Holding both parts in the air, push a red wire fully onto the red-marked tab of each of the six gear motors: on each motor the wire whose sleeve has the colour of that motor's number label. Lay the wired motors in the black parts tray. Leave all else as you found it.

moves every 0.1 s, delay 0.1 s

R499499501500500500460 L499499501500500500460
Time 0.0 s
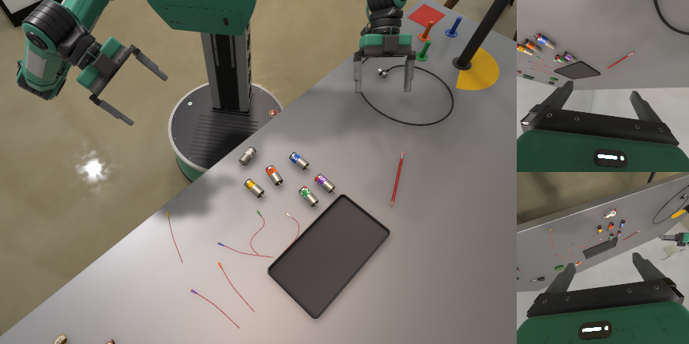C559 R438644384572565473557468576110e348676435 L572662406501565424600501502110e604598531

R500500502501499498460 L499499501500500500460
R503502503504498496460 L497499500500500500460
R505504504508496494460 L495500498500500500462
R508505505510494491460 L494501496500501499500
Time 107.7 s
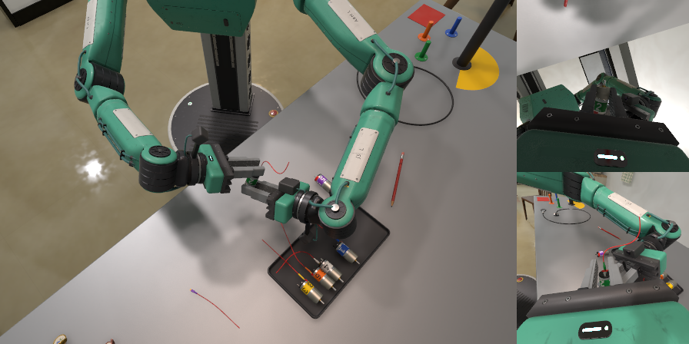C559 R497665355591534523534470411020e395666418 L489677350416525548446452430024e572651410

R484494498501502502500 L510497502499499498500
R479494496503506505500 L514496501496498493500
R477495496505510508500 L516496499493498488500
R477495497506512510500 L516496497492497485500
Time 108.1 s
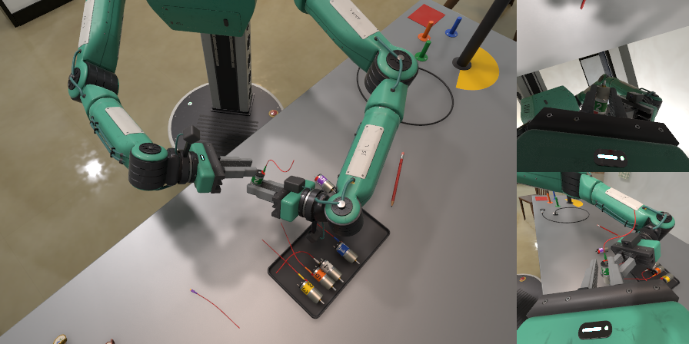C559 R493664354591536521532472409020e390665418 L492677351416528546446453430024e575649412

R478496497506513510500 L516496495492497485500
R477498496506513511500e477485499 L519497494492497485500
R474499495506512511500e477483500 L521498493493497485500
R472499495506512511500 L522498492493497486500
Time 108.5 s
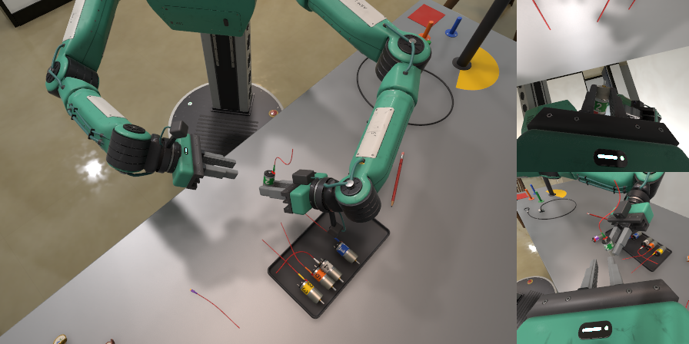C559 R482663352586550507515487402020e378661418 L501676348424554537438458433024e580641414

R470500495506512510500 L523499491492497486500
R466500494506513510500 L525499490492497485500e502484502
R464500494506512511500 L526499490493497485500e500483500
R463501494506512511500 L526500489493497486500
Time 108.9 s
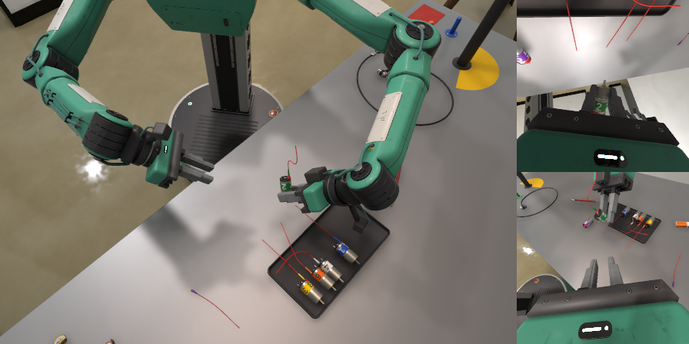C559 R469663349577563496497497400020e368654419 L512676343437573526433465435024e582634416

R462502493505512510500 L527501488492497486500
R459503492505511510500e483483504 L528501488492498486500
R457503492506511510500 L527502489493498487500
R456503492506512510500 L526503489493497487500
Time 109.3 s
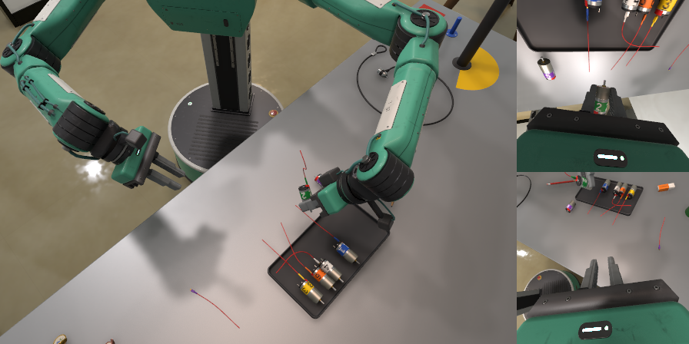C559 R452664345565575489479504402020e359648421 L524677338453587515429472436024e584629417

R457504493505511510500 L525503489493497486500
R456505492505511509500 L524503489493497487500
R455505492505511509500 L523504489493497487500
R455506492505511510500e493489503 L522505490493498487500
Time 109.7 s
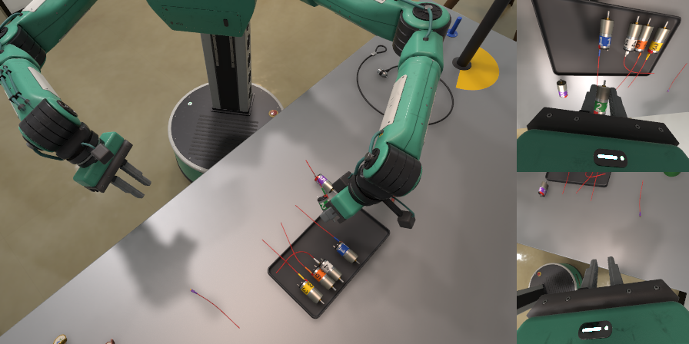C559 R433667341551585486462508408020e353643423 L535679332470595504427480435024e585626418

R456506492505511510500e494488503 L520504491494498487500
R455506492505511509500e496489501 L519504492493497488500
R455508492506511509500 L518506493493497488500
R455507492506511510500 L517506493493498487500
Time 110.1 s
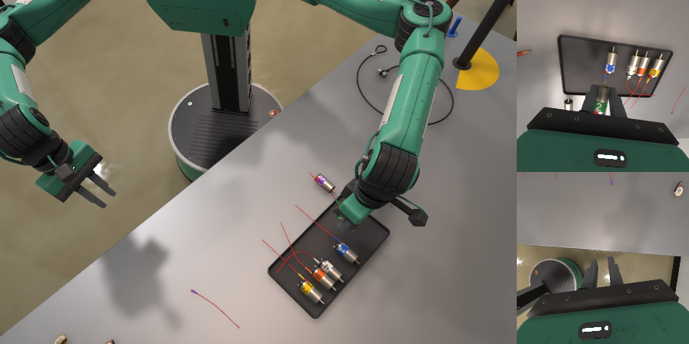C559 R413670337536592486446509417020e349638425 L545682327489599493426487434024e585624419

R457508493505511510500 L515506494493498487500e496495496
R457509493505511510500 L512506494493497487500
R458509493505511510500 L510506496494497488500
R461511493505512510500 L509508497495498489500
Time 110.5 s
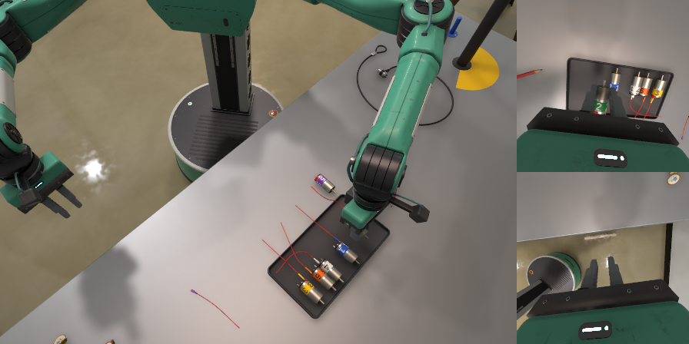C559 R394674333520597490431507428020e349635425 L552685324509598483427495432024e585622419

R462512493505511510500 L508509497495498491500
R465515495505509508500 L505509498497499495500
R469516496503507506500 L503510500499500497500
R480515498501504504500 L502508501499500499500
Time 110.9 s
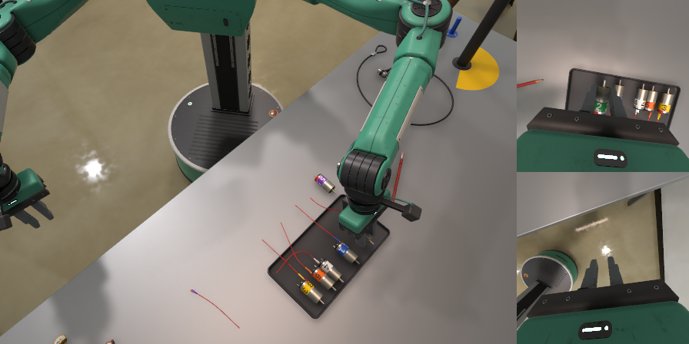C559 R379679330507600495421502439020e353634423 L555689322522595477429499430024e584623419

R490512499 L500505501
R496506501 L500502501
hold
R499499502500500500500
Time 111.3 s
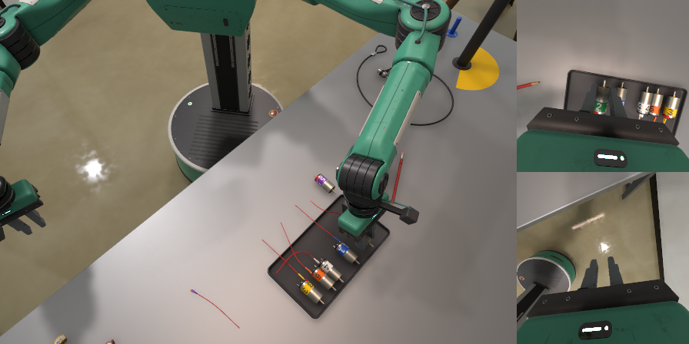C559 R372686329502600497418500443020e354636422 L556693322523594476429499430024e584624418

hold
R500499501
L499501501500500499500
L500505501
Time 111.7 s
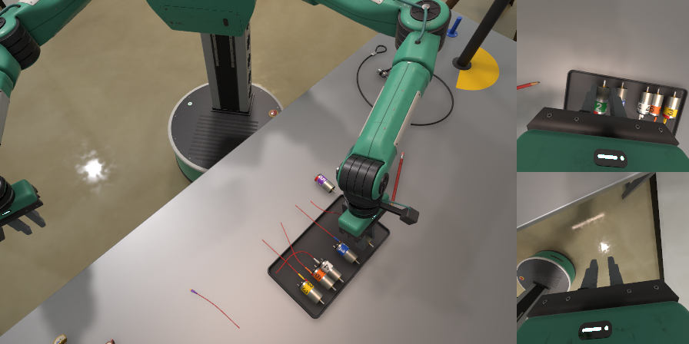C559 R372686329502600497418500443020e354636422 L556693322523594476429499430024e584624418

L500509501
L500511501
L499510501
L499507501
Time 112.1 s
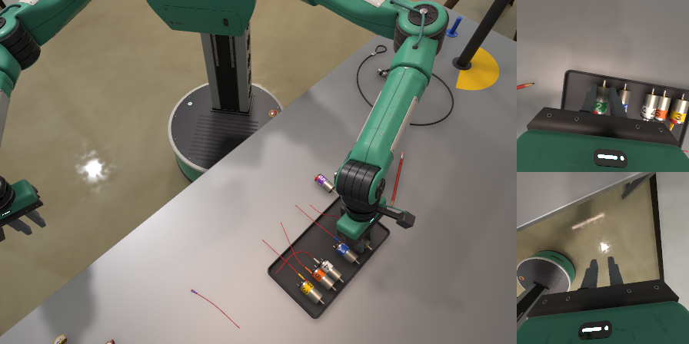C559 R372686329502600497418500443020e354636422 L556698322524594476429500430024e584626418

L500504501
L500502501
hold
hold
L499500501500499500510
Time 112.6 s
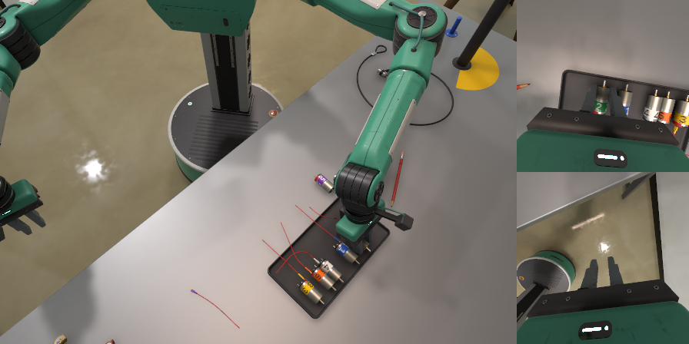C559 R372686329502600497418500443020e354636422 L556700322523594476429500430024e584627417

L499499501500499500507
L499499501500500499500
hold
hold
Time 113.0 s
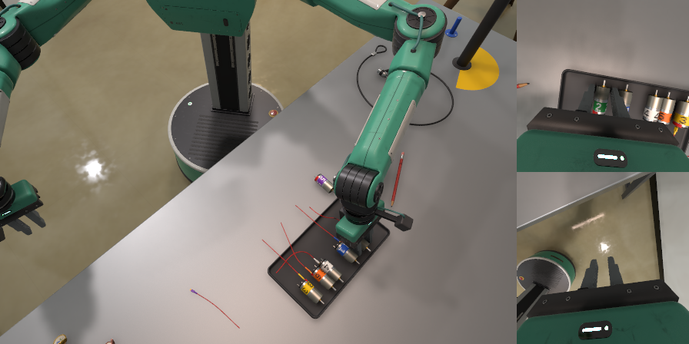C559 R372686329502600497418500443020e354636422 L556701322524594476429500430031e583627417

hold
hold
L499489501
L495478500
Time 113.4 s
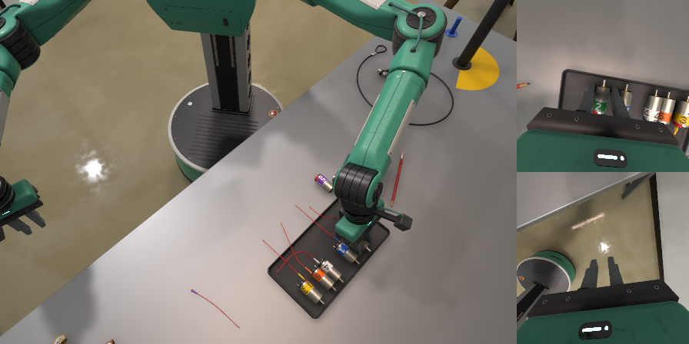C559 R372686329502600497418500443020e354636422 L556701322524594476429501430031e583627417

L482471497498501499500
L468469493496502497500e481484487
L458476490495502496500
L453484488496502496500
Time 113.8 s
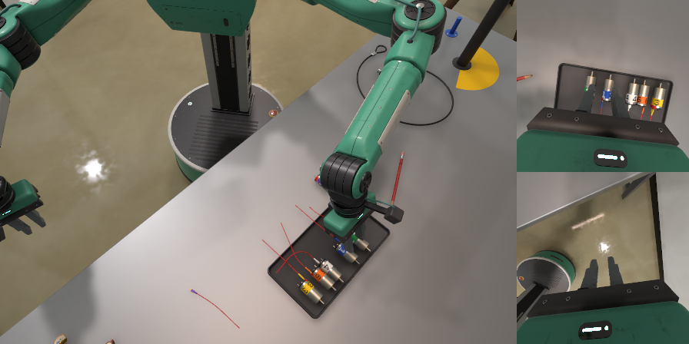C559 R372686329502600497418500443020e354636422 L547688319526592472428500431031e580622415

L451490487496502496500
L452493487496502497500
L450495488497502497500
L451496488497501497500
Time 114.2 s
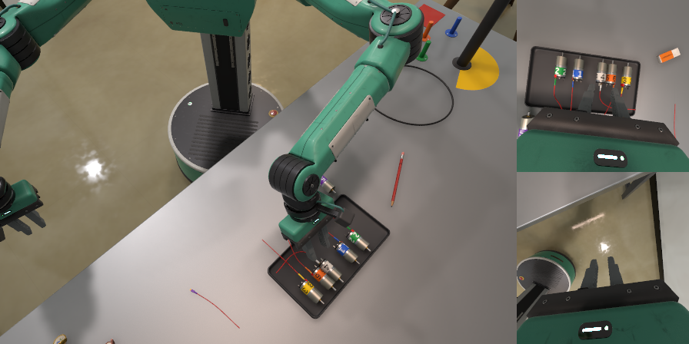C559 R372686329502600497418500443020e354636422 L525685313530589466426500433031e566619407

L450498488497501498500
L451500488497501498500
L451501488497502498500
L451502488497502498500
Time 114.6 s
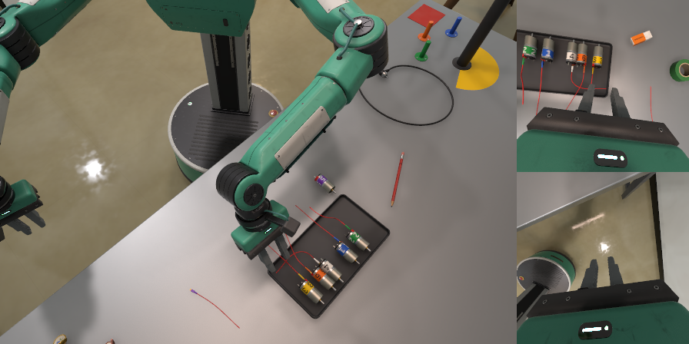C559 R371686329502600497418500443020e354636422 L503685307533587463425500434031e548620399

L451502488497501498500
L451503488497501498500
L452505488497502498500
L453507488496502497500
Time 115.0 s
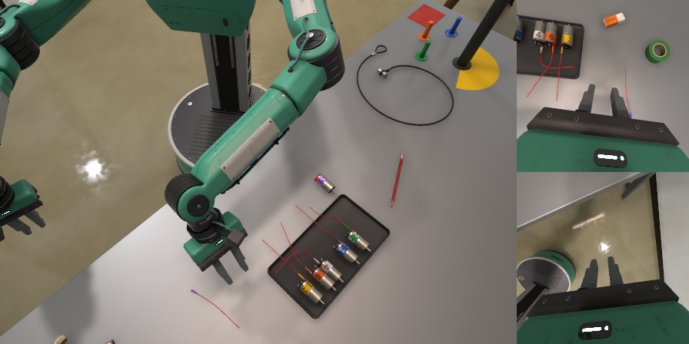C559 R371686329502600497418500443020e354636422 L481687301535584459423500436031e526623395

L455509488
L459511490497501498500
L473511494
L486510498
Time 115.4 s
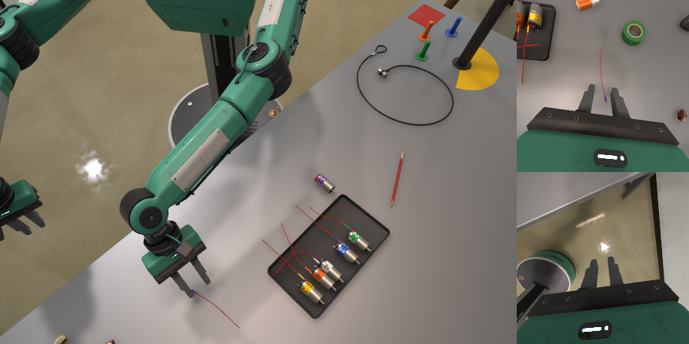C559 R371686329502600497418500443020e354636422 L462692296537582455422500437031e500632396

L496505500
L500501501
hold
hold
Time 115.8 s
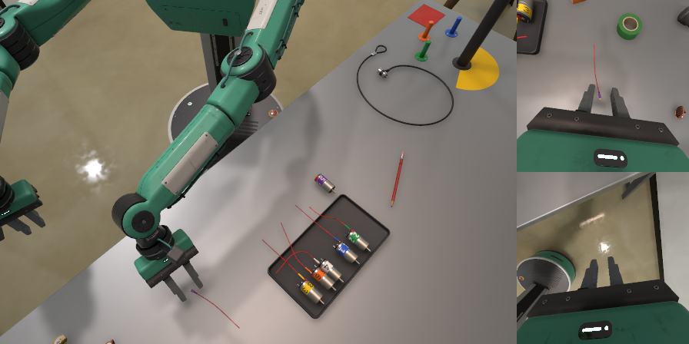C559 R371686329502600497418500443020e354636422 L460694295537581455422500437031e492636397

hold
hold
L503499503
L504499504
L504499503
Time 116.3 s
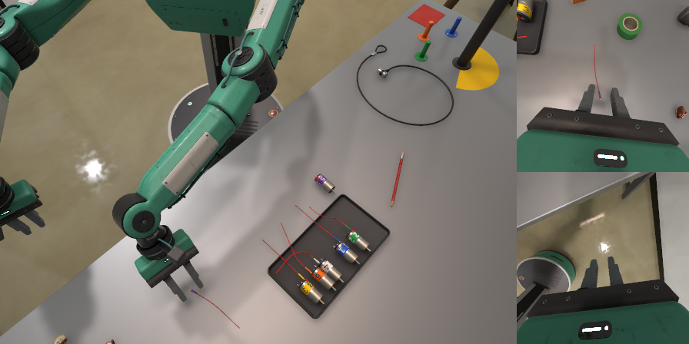C559 R371686329502600497418500443020e354636422 L460694295537581455422500437031e492636397

hold
hold
L499502504500501500493
L498506506501501501500
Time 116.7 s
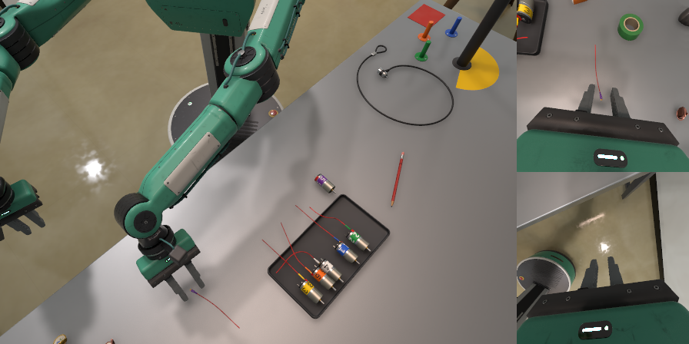C559 R371686329502600497418500443020e354636422 L460694296537581455422500437031e494636397

L499510505
L500512504501501501500
L500512503501501501500
L501509503501500501500
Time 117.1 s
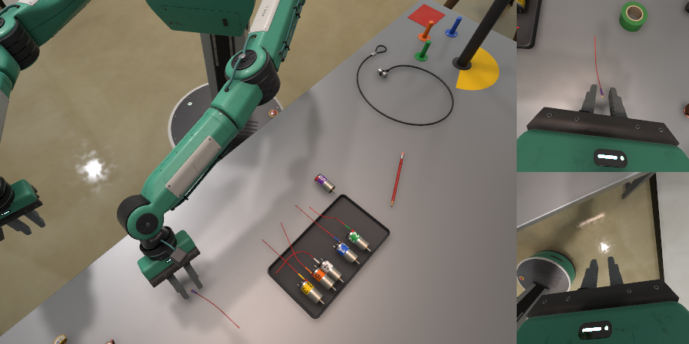C559 R371686329502600497418500443020e354636422 L459699297535582455421500438024e494638397

L501505503
L501502502
hold
hold
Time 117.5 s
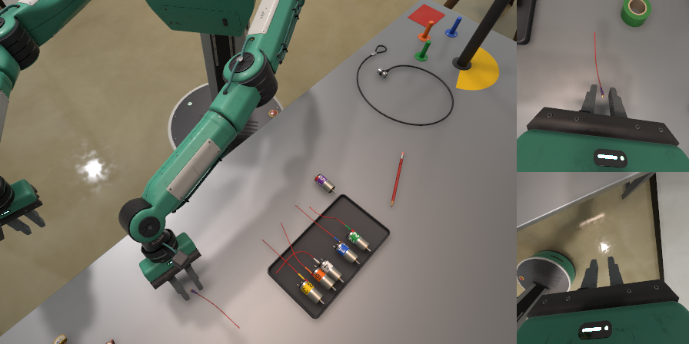C559 R371686329502600497418500443020e354636422 L459702297535583456421500438023e493640397

L502500503
hold
hold
L502500503500500500476
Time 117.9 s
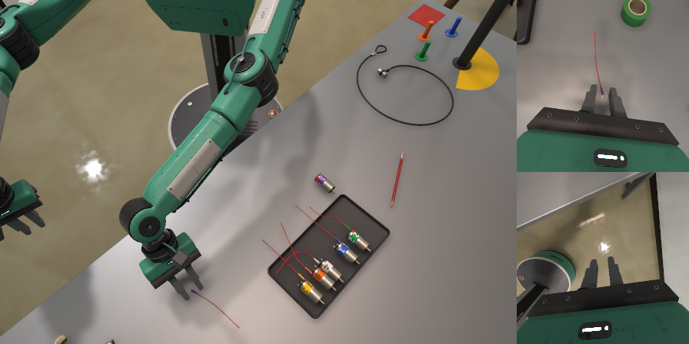C559 R371686329502600497418500443020e354636422 L459702297534583456421500438024e493639397

hold
hold
hold
L501500502
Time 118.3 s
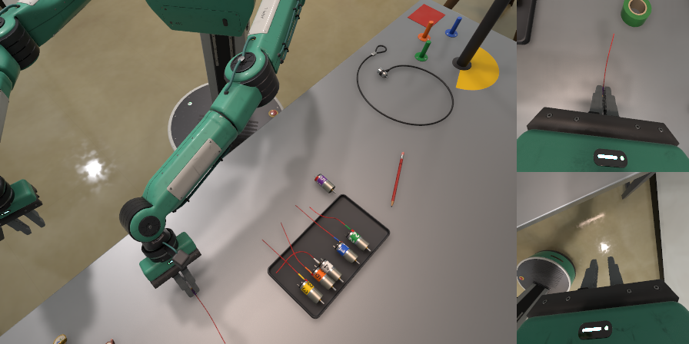C559 R371686329502600497418500443020e354636422 L459702297534583456421500438004e494639397

hold
hold
L501491503
L500481506
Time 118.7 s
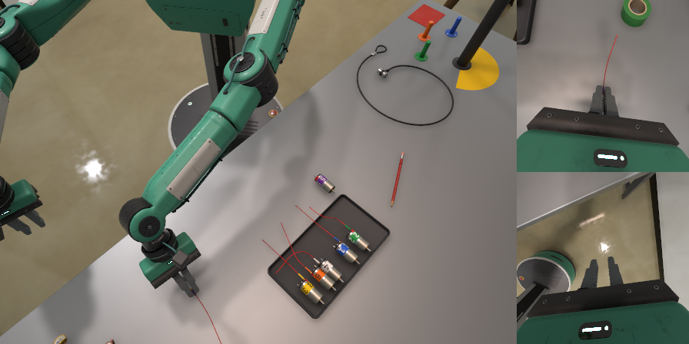C559 R371686329502600497418500443020e354636422 L459701297535583456421500438004e493640397

L498469516
L495463527
L491467538
L487476546
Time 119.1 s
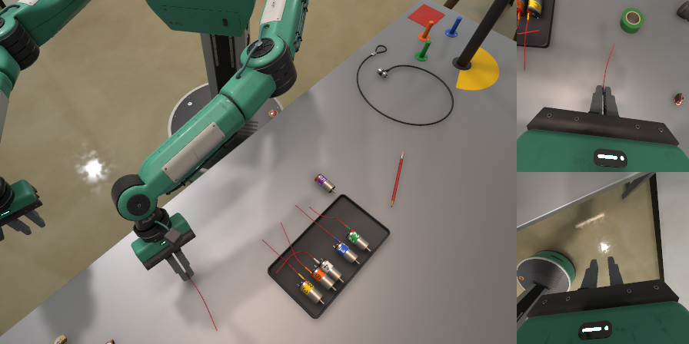C559 R371686329502600497418500443020e354636422 L458690303535583455421500439004e502629395

L486487550
L486496551e510485501
L485507550e504492501
L486516547
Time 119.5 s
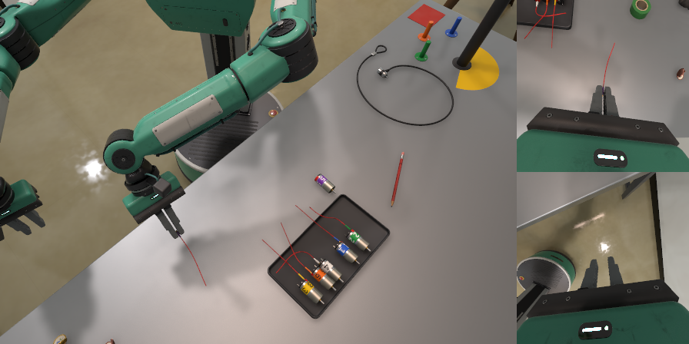C559 R371686329502600497418500443020e354636422 L451684326534582455421500439004e512618395

L489524538
L493528527
L496528516
L498523508
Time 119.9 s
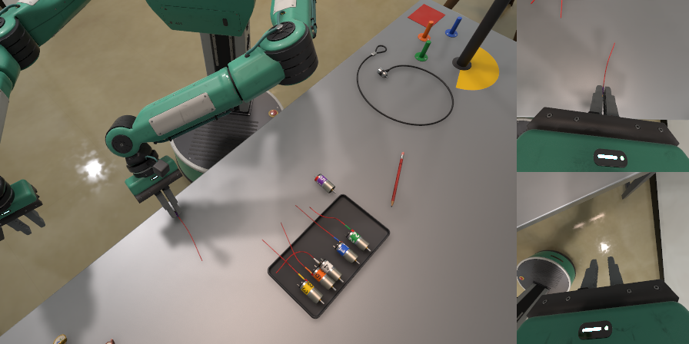C559 R371686329502600497418500443020e354636422 L447694340535583456421500438004e512620395

L500516504
L501509502
L501504501
hold
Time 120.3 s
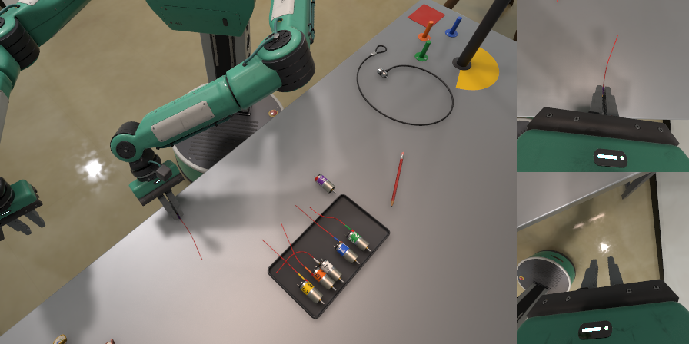C559 R371686329502600497418500443020e354636422 L446701342535583456421500438004e511624395

L501501501
hold
L501499501
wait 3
L501499500500500500511
hold
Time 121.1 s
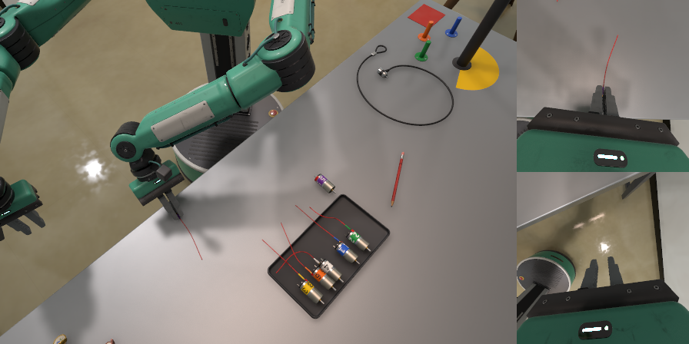C559 R371686329502600497418500443020e354636422 L446702342535583456421500438004e511624395

hold
hold
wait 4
L499500501
hold
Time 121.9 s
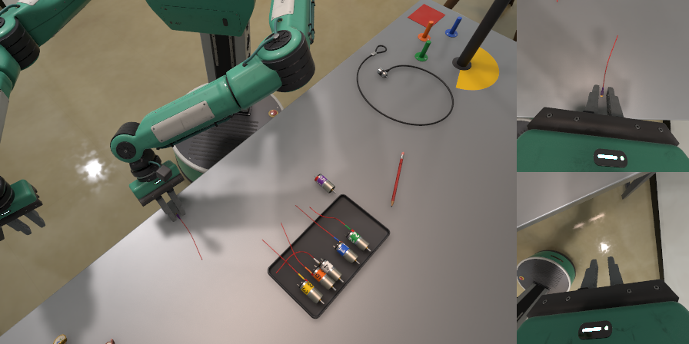C559 R371686329502600497418500443020e354636422 L446702342535583456421500438015e511624395

hold
hold
R511500503500500500495 L500495501
R523501505 L501489501
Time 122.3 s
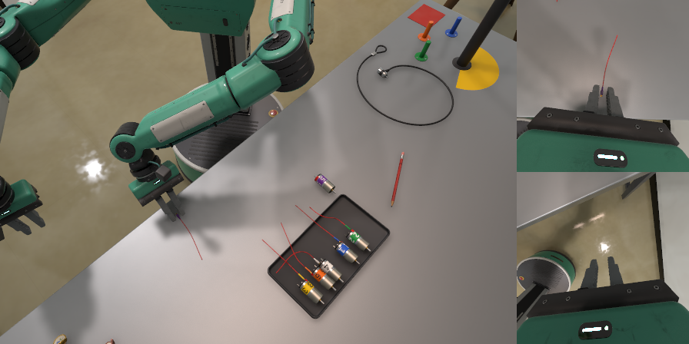C559 R371686329502600497418500443020e354636422 L446702342535583456421500438015e511624395

R536501507 L505482501
R546500509500499500500 L510478502501500501500
R552500510500498500500 L518477504502499502500
R551500510e518502493 L525480506503499503500
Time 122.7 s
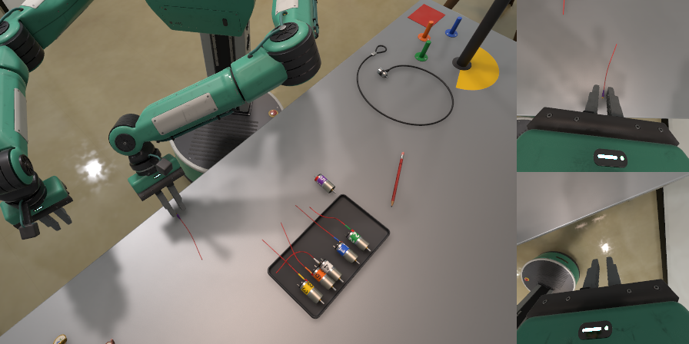C559 R386686331502600497418500443015e356638421 L448695342534583456421500438015e514620395

R550500509500499500500e520498493 L534483507504499504500
R548499509 L542486509505498504500
R545499508500499500500 L547488510505498504500
R539500508 L548492511504499503500
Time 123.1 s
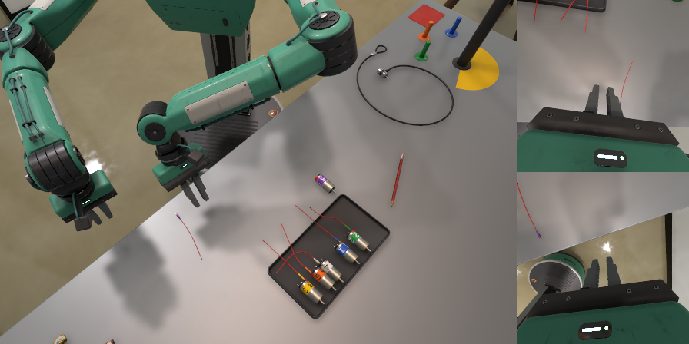C559 R410687335502600497419500441015e363638418 L465687346530588463423499437015e531615396

R535500507500499500500 L549494511504499503500
R531500506 L549495511503499503500
R528500506500499499500 L550497511503499502500
R525500506 L549499511503498502500
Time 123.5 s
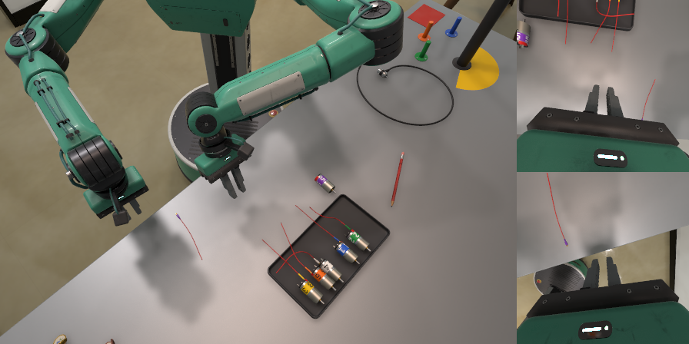C559 R425687338502600498420500440015e372639416 L486685350526591467423499436015e554614402

R523501505499499500500 L549499510503498502500e542502521
R522502505 L549500510503499502500e539501523
R521502505 L549501511503499502500
R519503504500499499500 L548503511503499502500
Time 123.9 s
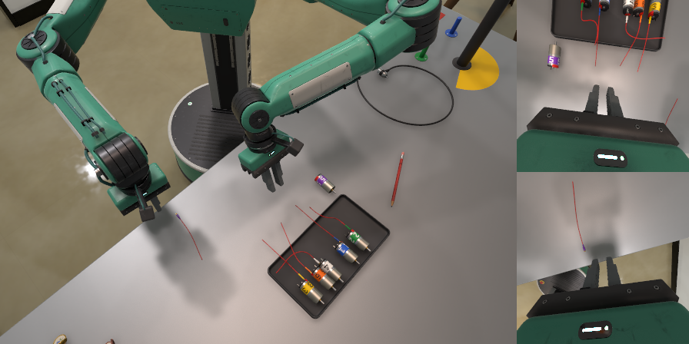C559 R436688339502600497420500439015e378639415 L509685354523593472425499434015e574614412

R517504504 L547504511504499502500
R515506504e513500498 L547506511504499502500
R514507504e513500498 L545508510503499502500
R513508504500499500500e513506499 L540509509502499502500
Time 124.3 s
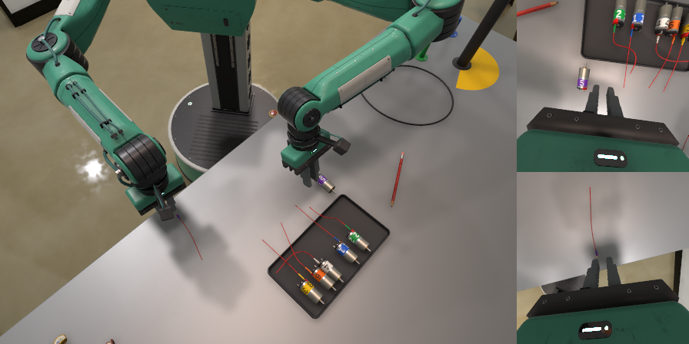C559 R444691340502600497421500439015e383640414 L530688358520595477426500433015e591619426

R508510503e511508499 L528510507
R503509502 L515510504501500500500
R500505501 L505505502
hold
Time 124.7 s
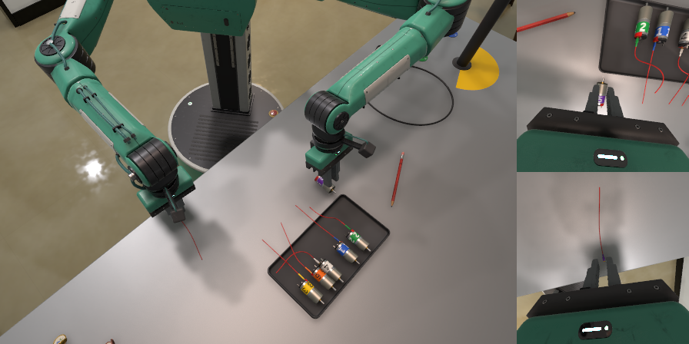C559 R447695341502600498421500438015e386642414 L541692360518596479426500433015e599623434

hold
L500499501
L500499501
hold
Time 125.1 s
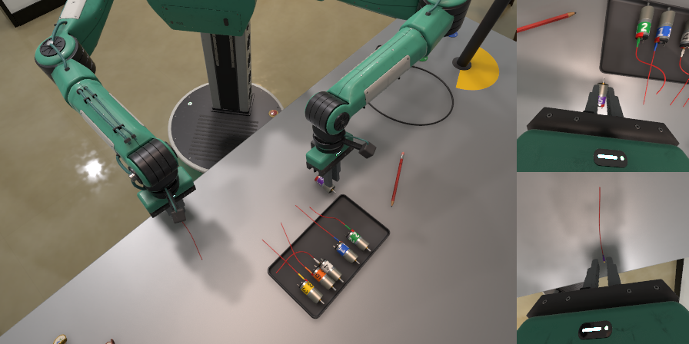C559 R447695341502600498422500438015e386643414 L541693360518596479426500433015e599623434

L498498501
hold
hold
hold
R500503500 L499503501500500500525
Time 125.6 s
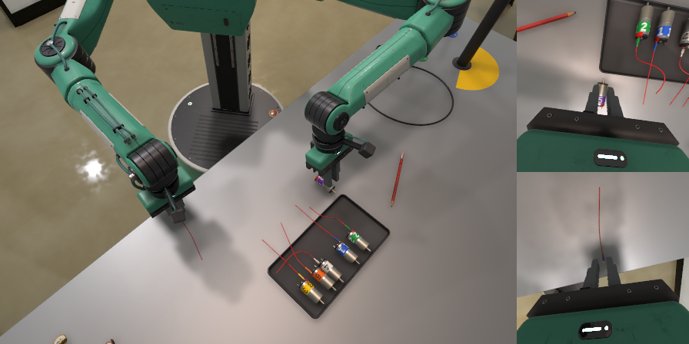C559 R447695341502600498422500438015e386643414 L541692360518596479426500433015e599623434

R500507500 L499508500
R500511500 L500512500500501500500
R500512500499501500500 L500514501
R500511501 L500512501
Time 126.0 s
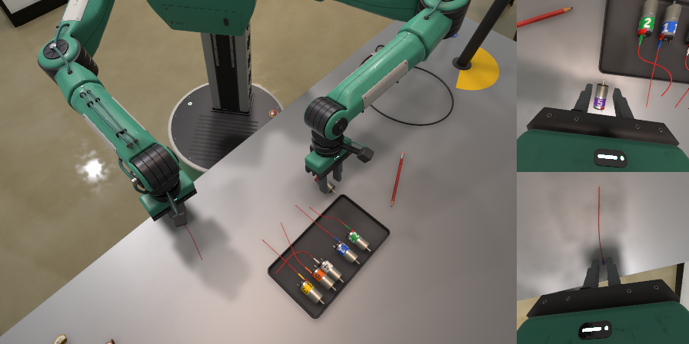C559 R448699340502600497421500438015e387644414 L541697360518596479425500433040e599624434

R499508502 L499509501
R499505501 L499506501
R499503501 L499503501
hold
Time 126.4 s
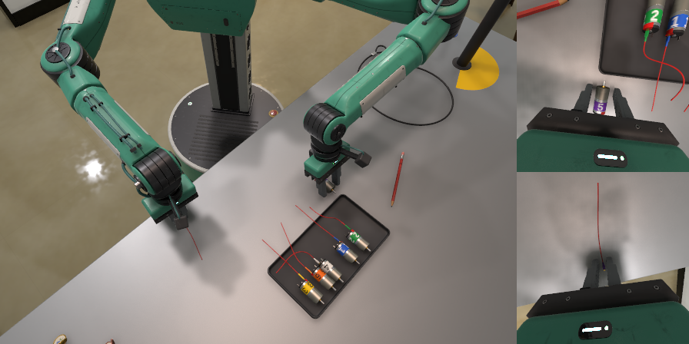C559 R448703340502600497421500439015e387647414 L541701360518596479425500434040e598626433

hold
hold
R499501502500500500485 L499499501500500500460
hold
hold
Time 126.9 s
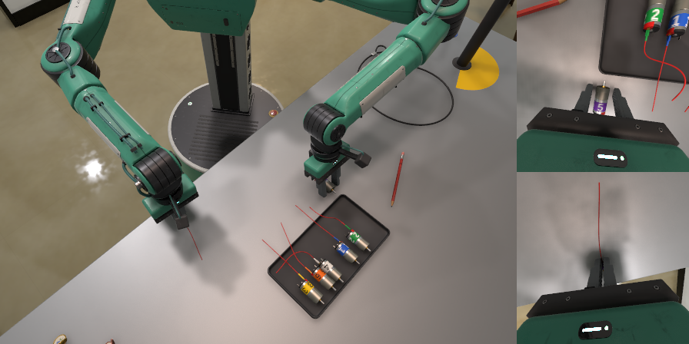C559 R448703341502600497421500439004e387647414 L541701360518596479425500433027e598626433

hold
hold
hold
R499490501 L499490501
R500479501499500499500 L498481500
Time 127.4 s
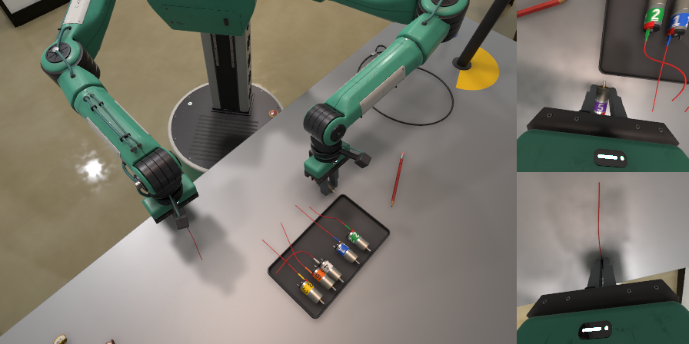C559 R448703341502600497421500439004e387647414 L541701360518596480425500433024e598626433

R504466501496502496500e494485499 L494474499503498503500
R507459501492504493500e487483499 L490470497507495506500
R509463501490506491500 L488474496509493508500
R509470501489507490500 L488480495509493509500e489491489
